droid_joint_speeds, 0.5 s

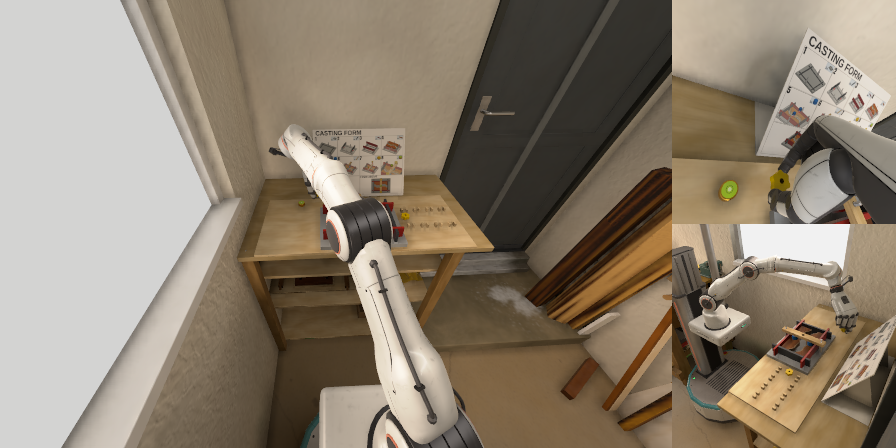R joints -21 46 47 -52 76 37, 837 201 85, 0 0 -100, 87 -50 0, 12, tips 21 42 176, 22 88 178, 9 63 94, -14 58 83, -31 58 75. Torso joints 406. Camera 27 154 601, 76 -3 -65, -4 -100 0

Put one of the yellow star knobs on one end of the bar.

[0.09, -0.77, 1.04, 0.07, -0.36, 0.19, 1.00, 0.000, 0.000, 0.000, 0.000, 0.000, 0.000, 0.000, 0.002, -0.008, -0.002, 0.004, -0.006, -0.002, 0.004, -0.005, 0.000]
